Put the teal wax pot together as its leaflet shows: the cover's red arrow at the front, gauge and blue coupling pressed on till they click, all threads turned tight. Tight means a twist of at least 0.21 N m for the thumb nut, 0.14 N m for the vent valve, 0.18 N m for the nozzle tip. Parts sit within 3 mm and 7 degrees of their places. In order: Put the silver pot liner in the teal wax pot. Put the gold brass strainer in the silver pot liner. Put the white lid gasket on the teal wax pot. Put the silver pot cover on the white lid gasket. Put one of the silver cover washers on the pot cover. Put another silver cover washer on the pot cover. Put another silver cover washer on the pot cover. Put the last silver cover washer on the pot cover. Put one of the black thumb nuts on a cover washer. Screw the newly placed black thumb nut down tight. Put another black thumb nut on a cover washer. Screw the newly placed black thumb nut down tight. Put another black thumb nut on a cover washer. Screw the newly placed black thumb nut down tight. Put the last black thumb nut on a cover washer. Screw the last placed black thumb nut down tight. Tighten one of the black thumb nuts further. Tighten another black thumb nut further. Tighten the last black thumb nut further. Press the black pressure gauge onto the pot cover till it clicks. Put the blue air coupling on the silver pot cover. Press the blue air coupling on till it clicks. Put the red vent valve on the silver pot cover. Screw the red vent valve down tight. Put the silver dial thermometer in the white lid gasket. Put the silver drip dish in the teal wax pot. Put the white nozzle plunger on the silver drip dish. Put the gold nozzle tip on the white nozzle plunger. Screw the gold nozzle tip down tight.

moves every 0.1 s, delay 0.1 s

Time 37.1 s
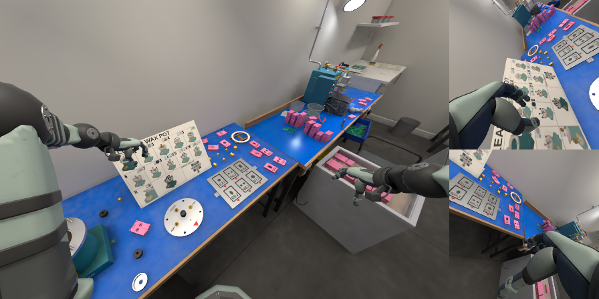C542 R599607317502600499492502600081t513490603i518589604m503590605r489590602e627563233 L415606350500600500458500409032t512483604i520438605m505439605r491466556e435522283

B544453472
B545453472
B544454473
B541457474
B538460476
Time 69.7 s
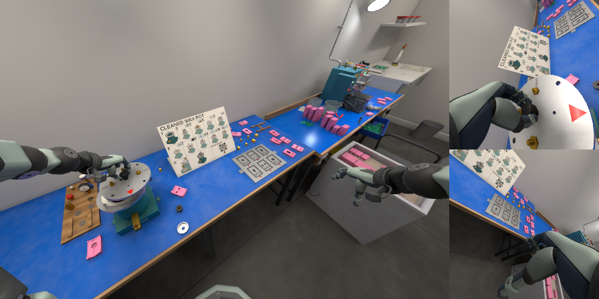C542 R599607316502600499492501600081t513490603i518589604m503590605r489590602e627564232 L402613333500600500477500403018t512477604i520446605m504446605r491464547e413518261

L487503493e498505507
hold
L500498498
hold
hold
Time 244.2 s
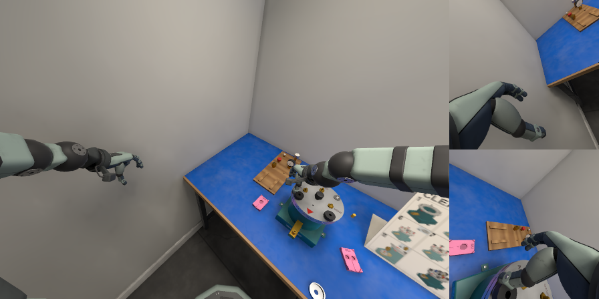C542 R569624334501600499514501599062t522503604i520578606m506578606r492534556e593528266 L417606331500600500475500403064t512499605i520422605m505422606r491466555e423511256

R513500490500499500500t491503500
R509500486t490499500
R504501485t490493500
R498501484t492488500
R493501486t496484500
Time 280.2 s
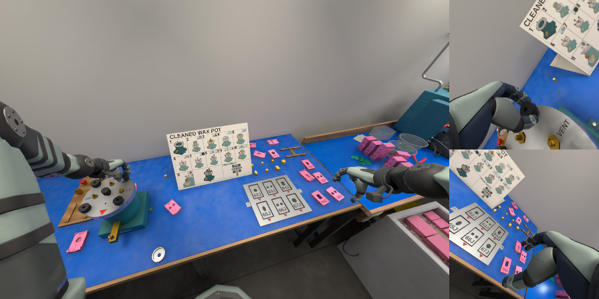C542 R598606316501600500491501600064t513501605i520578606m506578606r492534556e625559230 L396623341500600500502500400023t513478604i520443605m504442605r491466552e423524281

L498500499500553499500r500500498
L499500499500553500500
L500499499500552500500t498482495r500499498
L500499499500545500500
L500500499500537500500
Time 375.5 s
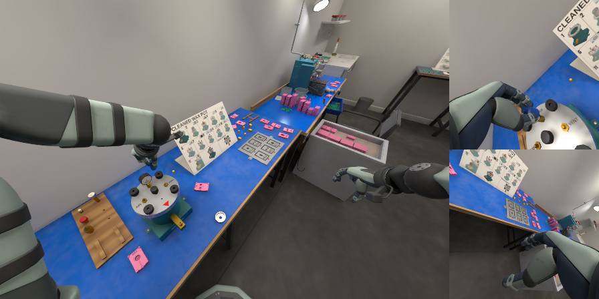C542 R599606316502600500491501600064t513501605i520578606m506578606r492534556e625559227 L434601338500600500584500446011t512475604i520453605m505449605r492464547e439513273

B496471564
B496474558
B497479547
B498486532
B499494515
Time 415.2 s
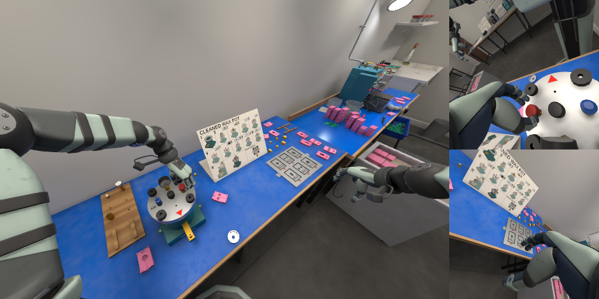C542 R598606316501600500491500600064t513501605i520578606m506578606r492534556e625559230 L458619327482598497404483523032t513481604i519437605m505435605r492466555e423527284

L499499499510449501500t501481495i499509498m500509498r500499498
L499498499510449500500t499500500i500501500m500502500r500500499
L500498500510449500500t499505501
L500499501510449501500r500500501
L501499501509449501500r500500501
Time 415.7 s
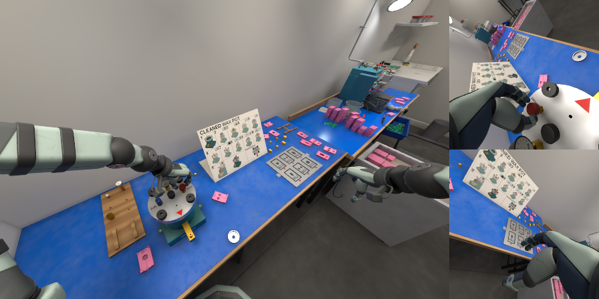C542 R598606316501600500491501600064t513501605i520578606m506578606r492534556e625558230 L459619327483598498430486430028t512480604i519440605m505439605r492466555e414522271

L501499501509451500500e538490511
L501500501509453500500e537500519
L500501500509454500500
L500502499508454500500e567500514
L501502499508452500500
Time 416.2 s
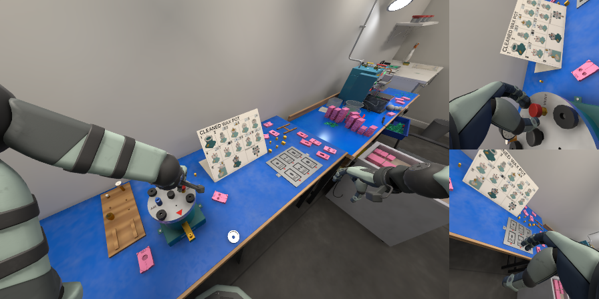C542 R598606316502600500491501600064t513501605i520578606m506578606r492534556e625558230 L459619328483598498514500401032t512483604i520439605m505438605r492466555e437516276

L501502499509451501500
L500503499507462501500
L499505499503483500500
L497507499
L497507499
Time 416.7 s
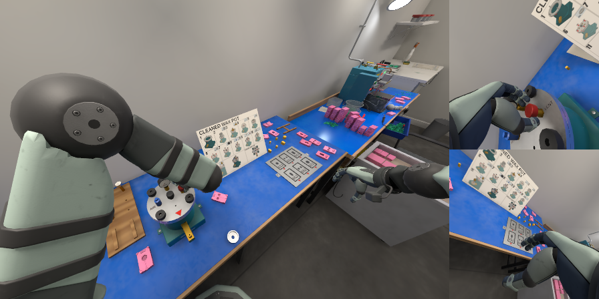C542 R598607316501600500491501600064t513501605i520578606m506578606r492534556e624558230 L459621328482598498568511428032t512483604i520439605m505438605r492466555e461521281

L499505499
hold
hold
hold
hold
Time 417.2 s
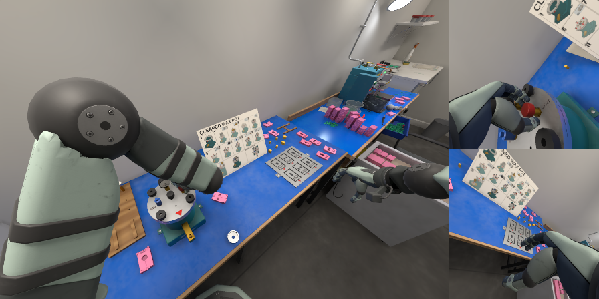C542 R598606316501600500491501600064t513501605i520578606m506578606r492534556e624558230 L459623328482598498568511428032t512483604i520439605m505438605r492466555e462523283

hold
hold
L498499498
hold
hold
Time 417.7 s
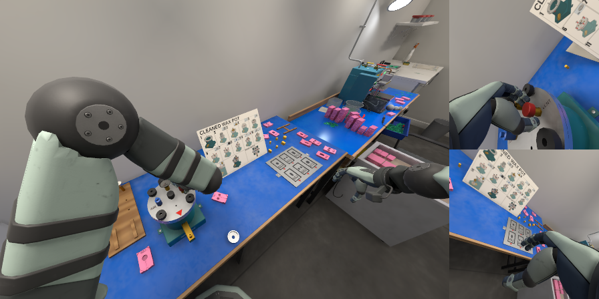C542 R598606316501600500491501600064t513501605i520578606m506578606r492534556e625558230 L459623328482598498568511428032t512483604i520439605m505438605r492466555e462523282

Lt500499500
Lt500495500i500503500m500503500
Lt500494500i500504500m500504500
Li500504500
Lt500495500i500504500m500504500
Lt500501500i500504500m500504500
Li500499500
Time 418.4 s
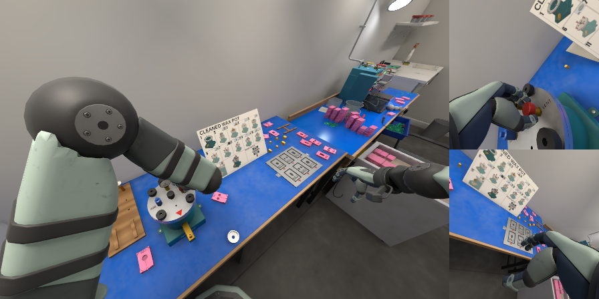C542 R598606316501600500491501600064t513501605i520578606m506578606r492534556e625558230 L459623328482598498568511428022t512478605i520443605m505443605r492466555e462523282

Lt501497499i500501500m501500500
L499500499t501492498i500503499m500502499r500500498
Lt501489498i500505499m500503499
Lt501492498i500504499r500500497
L499499500498513500500
L498498500495532499500i499504499r500500498e468490495
L497498499493544499500t500492498r500500498
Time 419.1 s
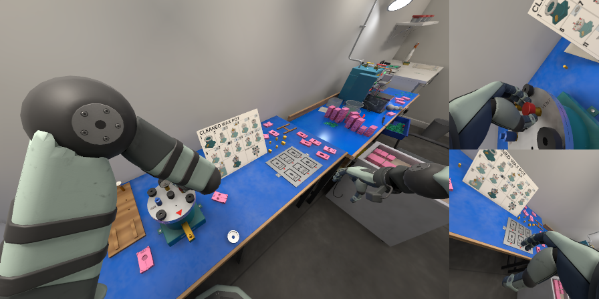C542 R598606316501600500491501600064t513501605i520578606m506578606r492534556e624558230 L458623328482598498562510422020t513476604i520444605m505444605r492466553e460522282

L497497499492547499500t500491498r500500498
L498497499492547499500t499490498i499504499m500503499r500500498
L497497499493545499500t499489497i499505499m500504498r500500498
L497497499493544500500t498489497i499506499r500500498
L497497499492544500500r500499498
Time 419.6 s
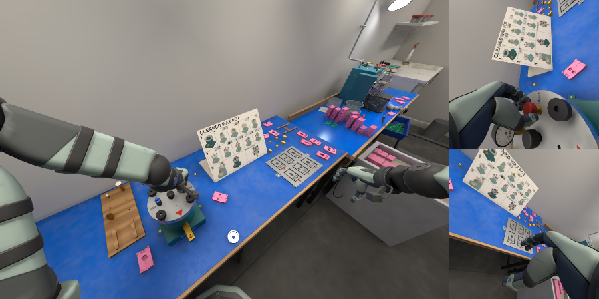C542 R598606316501600500491501600064t513501605i520578606m506578606r492534556e625558230 L459622327483599498481495402020t514476605i520444605m505444605r492466550e427519277

L498498498491546499500i499508498
L498499498491547499500
L499500497491548499500e487516508
L500500496490549500500t497491497r500499499
L499500496491541500500
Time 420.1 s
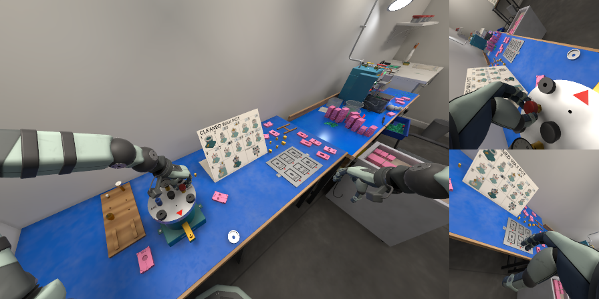C542 R598606316501600500491501600064t513501605i520578606m506578606r492534556e625559230 L459622327483599499413484454019t514475604i520441606m504444604r492465548e408529274

L499501495494523500500
L499501494498507500500
hold
L498500494
L498501495496509500500t500485496i499512497m501506499
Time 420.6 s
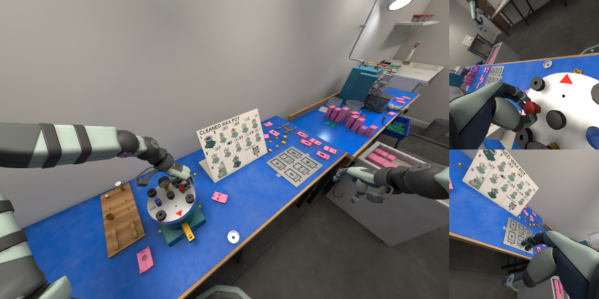C542 R598606316501600500491501600064t513501605i520578606m506578606r492534556e625559229 L458622327483599500402483490019t512475604i519442606m504445604r492464547e410530278

L499501495493530500500t501476491i499517495m501511497
L500502495491539501500t501473489i498518494m501512496
L499502494493525501500i498519494
Li498518494m501510496
Lt497472488m500509496
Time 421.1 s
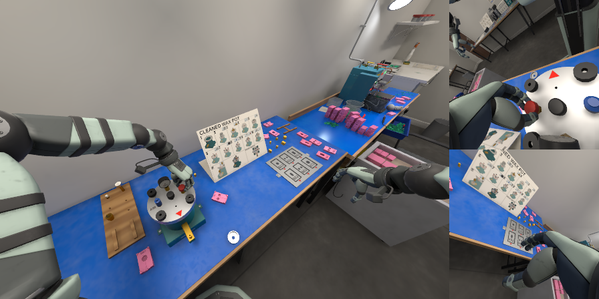C542 R598607316501600499491501600064t513501605i520578606m506578606r492534556e625559229 L459622328483599499406484531018t515475604i519443606m504447604r492464547e418531284

L497501493
Lt498483494i498511497m500505498
Lt500497500i499502500m501501500
Lt501501500i499499500m501500500
Lt501501500m501499500
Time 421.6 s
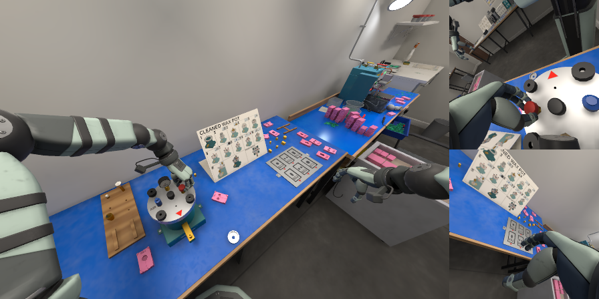C542 R598606316501600500491501600064t513501605i520578606m506578606r492534556e625559229 L459622328483599499407484532018t514476604i520443606m503447604r492464547e418531284

Lt501500500i500499500m501499500
Lt501500500i500498500
Lt501503500i500495500m500497500
Lt500506499m501494500r500501503
Lt499506499i500498499m501493500r500502505
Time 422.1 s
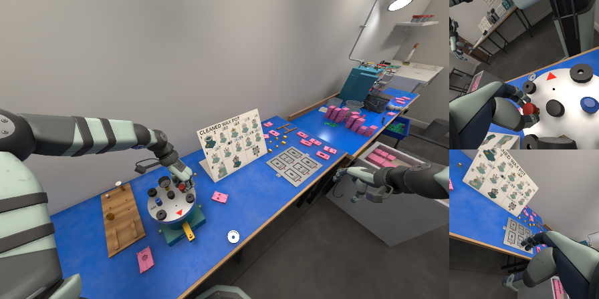C542 R598606316501600500491501600064t513501605i520578606m506578606r492534556e625559230 L459622327483598498407484533024t515479605i520440606m504443605r492464547e419531285

Lt498503500r500502506
Lm500499500r500501505
Lr500500504
hold
hold
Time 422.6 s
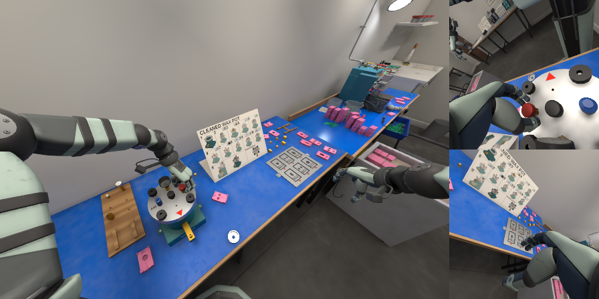C542 R598606316501600500491501600064t513501605i520578606m506578606r492534556e625559230 L459622327482598498407484533033t513483605i520438605m505438605r492466554e419531285

hold
hold
hold
L500500499
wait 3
Lt499496500i500501501m500502501
Lt499494500i500503501m500504501
Li500504500m500504500
Lt500494500i500506500m500505500
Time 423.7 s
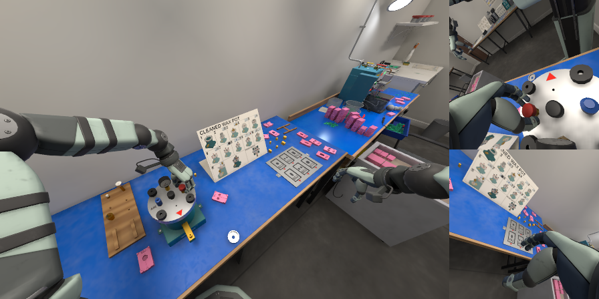C542 R598606316501600500491501600064t513501605i520578606m506578606r492534556e625559230 L459622327482598497407484533029t513481605i520439606m505439606r492466555e419531285

Lt500495500i500506500m500506500
Lt500500499i500505500
Lt500496499i500502499m500502499
Lt501484495i499506498m500507497r500500499
Lt503473490i499511496m500511494r500500497
Lt504468487i498513496m500514494
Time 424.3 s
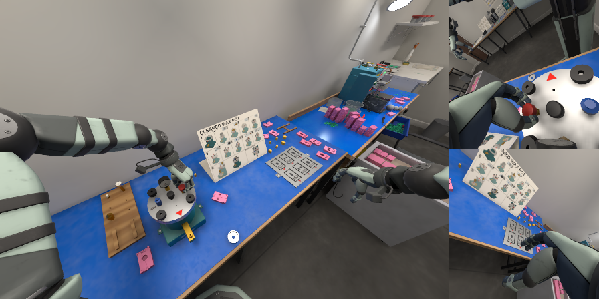C542 R598606316501600500491501600064t513501605i520578606m506578606r492534556e625559230 L459622327482598497407484533021t512478605i520445605m505444606r492466555e419531286

L499499499499508500500t504470487i498513495
L500500500495529499500m499514494r500500498
L501500500493538499500r500500498
L501500499495524500500t500472488i498514495r500500498
Lt496472488i498515495m501511495r500500498
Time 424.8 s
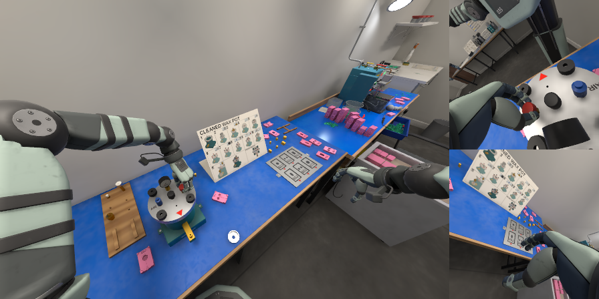C542 R598606316501600500491501600064t513501605i520578606m506578606r492534556e625559230 L459622328482598497423488563017t519475604i519445605m504446604r492466551e429532290

L498499498
Lt492472488i499515495r500500498
L499499498499506500500
L498499498497521499500
L498499499495528499500t491472488m500510496r500499499
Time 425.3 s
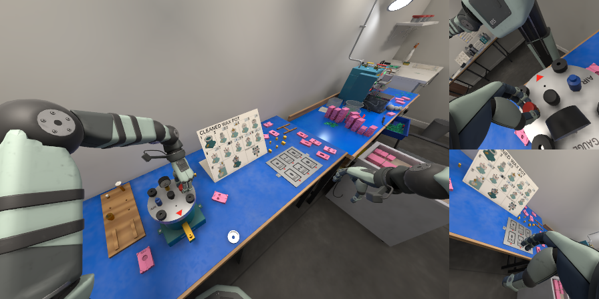C542 R598606316501600500491501600064t513501605i520578606m506578606r492534556e625559230 L459622328482598497430489571016t520475604i520445605m505447604r492466549e433532292

L499500500497517500500
Lt488474488
L499499499500502500500
Lt486475487m501511495r499499499
hold
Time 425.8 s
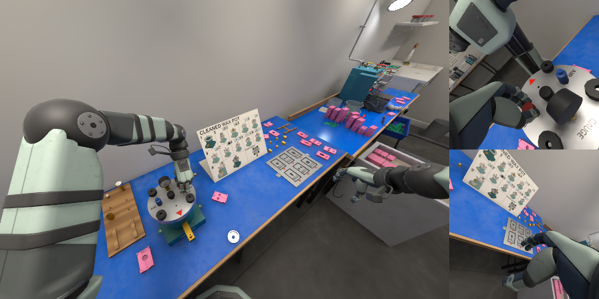C542 R598606316501600500491500600064t513501605i520578606m506578606r492534556e625559230 L458622328482598497451494587014t521473604i520446605m503446604r492465548e441533294

Lt494484494i499508497m501507497
Lt498497500i500501500m500501500r501501501
Lt500501500i500499500m500499500r501501501
hold
L499500499t498501500i500499500m500499500
Lm500499500
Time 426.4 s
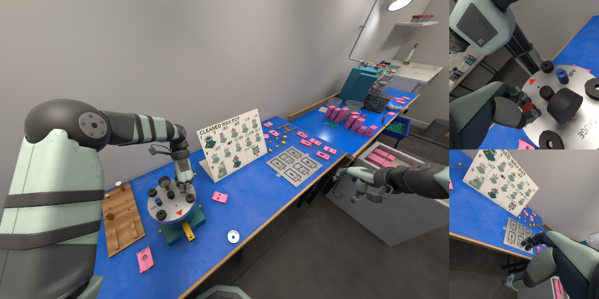C542 R598606316501600500491501600064t513501605i520578606m506578606r492534556e625559230 L458622328482598497451493587018t523475604i521444605m503445604r492465548e441533294

Lt498504500i500496500m500496500
Lt494509500i499493500m501492501r500501503
Lt491509500m502492501r500501505
Lt493505500i499497500m502496501
Li500501500m501500500r500500504
Lt498499500i500501500r500500503
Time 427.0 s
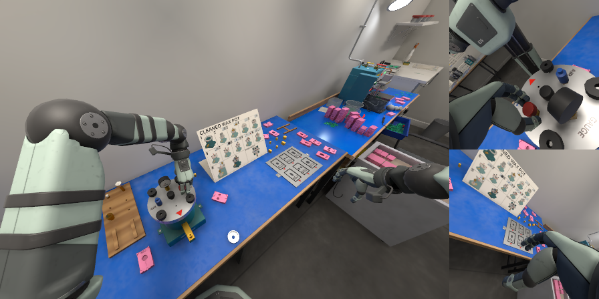C542 R598606316501600500491501600064t513501605i520578606m506578606r492534556e625559230 L459622328482598497451493587034t515484604i520437605m505437605r492466552e441533294

Li500501500
hold
hold
L499495499t500504500i500497500m500497500
L498489499500499500500t500507500i500493500m500494500
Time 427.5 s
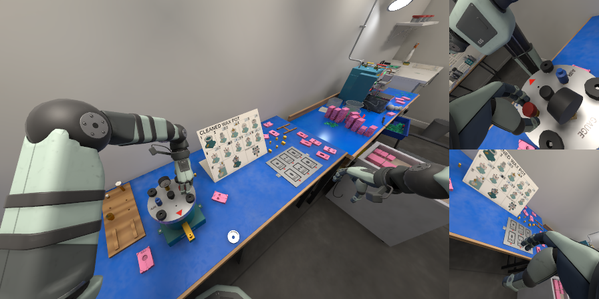C542 R598606316501600500491501600064t513501605i520578606m506578606r492534556e625559230 L459622328482598497451493587032t513483604i520438605m505438605r492466555e441533294

L497480499500497500500
L495473500501495500500m500496500
L489470502501488499500
L483472504500480499500
L477480506500473499500
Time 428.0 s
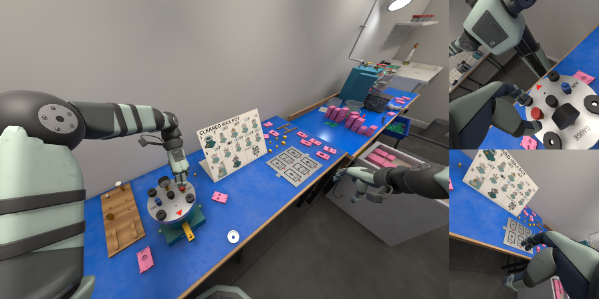C542 R598606316501600500491500600064t513501605i520578606m506578606r492534556e624559230 L455609329483598496439493579045t513489604i520432605m505432605r492466555e436528289

L474488508501470499500
L473493508501469499500
L474495507501469499500
L475498507501469499500
L475499507501469499500e466511485
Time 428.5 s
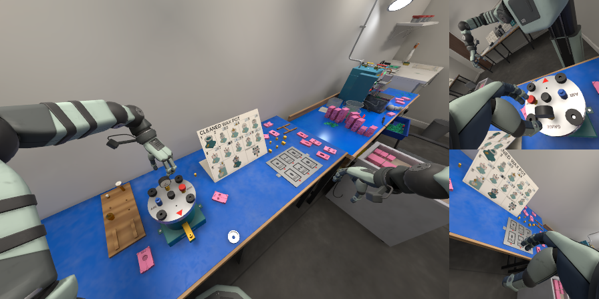C542 R598606316501600500491501600064t513501605i520578606m506578606r492534556e625559230 L443604333489599489406494532045t513490604i520432605m505432605r492466555e416530282

L474502506502468499500e466513483
L474506506502469500500
L474509507501469500500
L475512507501469500500
L475515506502469501500
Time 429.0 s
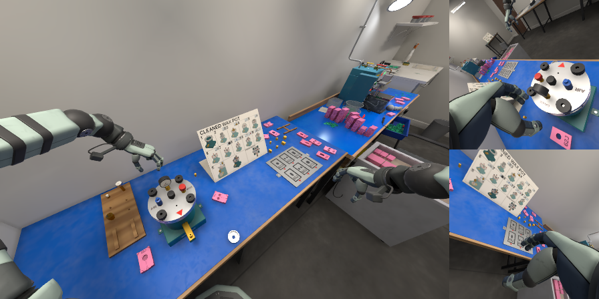C542 R598606316501600500491500600064t513501605i520578606m506578606r492534556e625559230 L429607338498599487404495472045t513490604i520432605m505432605r492466555e399536272

L475515506502469501500
L475515506502469500500
L475516506502469501500
L475516506502469501500
L476515506502469501500e487516490
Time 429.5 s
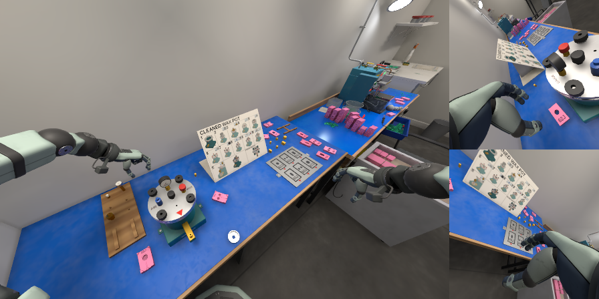C542 R598606316501600500491501600064t513501605i520578606m506578606r492534556e625559230 L416617342504600491437495422045t513490604i520432605m505432605r492466555e388543263

L476516506501469502500
L476516506501469502500
L476516506501469502500
L476515506502469502500
L476515506502469502500
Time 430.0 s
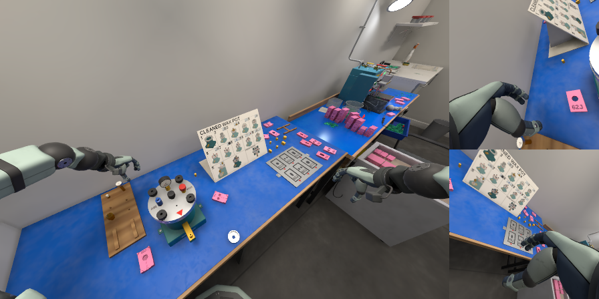C542 R598606316502600500491501600064t513501605i520578606m506578606r492534556e625559230 L402626346505600496493496400045t513490604i520432605m505432605r492466555e383550260

L476516506501469501500
L477516506501469501500
L477515506500469502500e513501525
L477515507500468502500
L477516507500468502500
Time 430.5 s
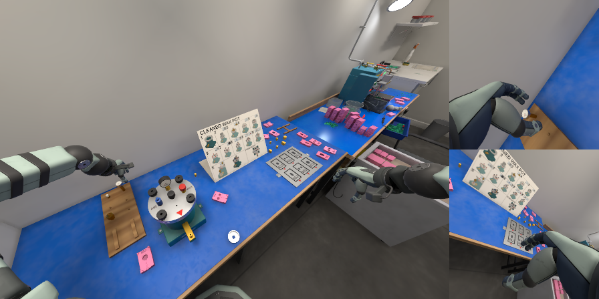C542 R598606316502600500491501600064t513501605i520578606m506578606r492534556e625558230 L389635350503600499551498414045t513490604i520432605m505432605r492466555e387550268

L477516506500468501500
L477516506500468501500
L476516506500469501500
L476516505500469501500
L479517504499471501500
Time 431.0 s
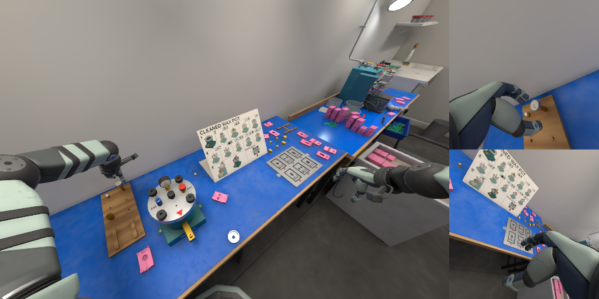C542 R598606316502600500491501600064t513501605i520578606m506578606r492534556e625559230 L375644354501600500591499459045t513490604i520432605m505432605r492466555e399555286

L482516504499475501500
L487513503500482501500
L492509500500490501500
L497503499500496501500
L499500498
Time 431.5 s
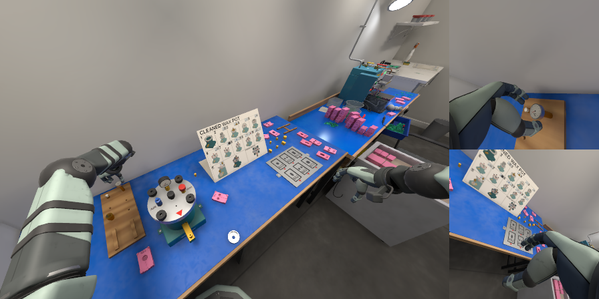C542 R598606316501600500491501600064t513501605i520578606m506578606r492534556e625559229 L368651356499600499600500492045t513490604i520432605m505432605r492466555e411570298

L500499498500500500500
hold
L500500499
L499503499
L499506499
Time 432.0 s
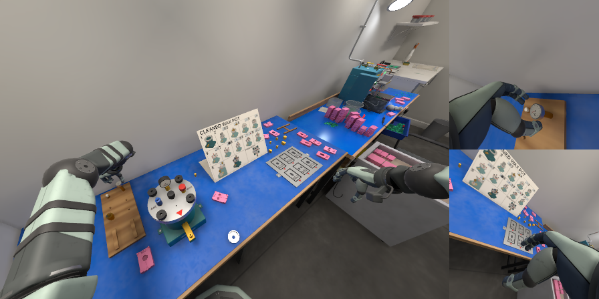C542 R598606316501600500491501600064t513501605i520578606m506578606r492534556e625559230 L368651356499600499600501492045t513490604i520432605m505432605r492466555e412571299

L499509499
L500512499
L500510499
L500506499
hold
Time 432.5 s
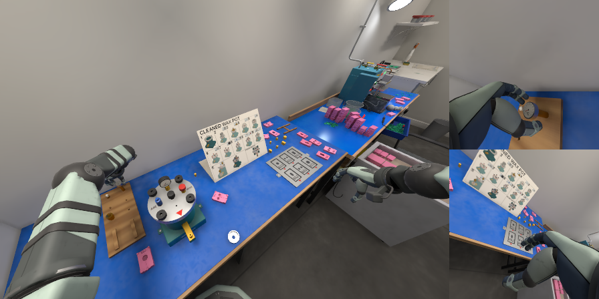C542 R598606316501600500491501600064t513501605i520578606m506578606r492534556e625559230 L367657357499600499600501492045t513490604i520432605m505432605r492466555e413575300

L500500498
hold
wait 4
L501499499
hold
hold
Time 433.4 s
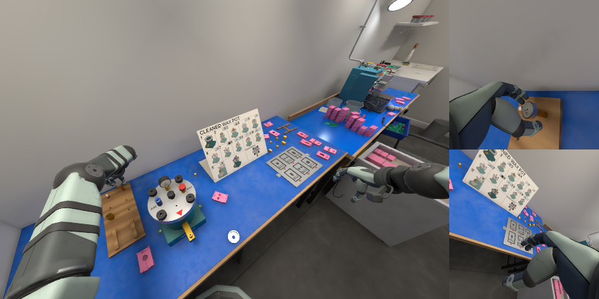C542 R598606316501600500491501600064t513501605i520578606m506578606r492534556e625559230 L368657357499600499600501492045t513490604i520432605m505432605r492466555e413575300

hold
Lt500495500i500504500m500503500
Lt500494500i500505500m500505500
Li500505500
Lt500495500i500505500m500505500
Li500505500m500505500
Lt500497500i500505500m500505500
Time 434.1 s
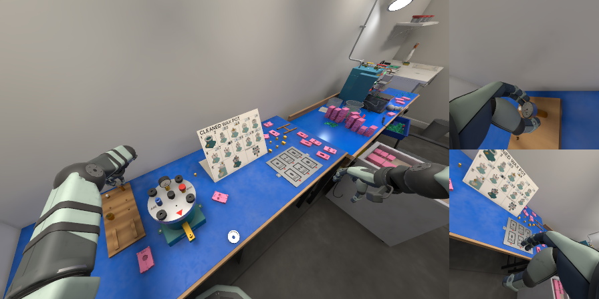C542 R598606316501600500491501600064t513501605i520578606m506578606r492534556e625559230 L368657357499600499600501492033t513483604i520438605m505437605r492466555e413575300

Lt500497500i500505500m500505500
Lt500496500i500505500m500505500
Li500505500m500505500
Lt500499500i500501500m500501500
Lt500493498i499503499m500503498r500500499
Lt501487497i499505498m500505497r500500497
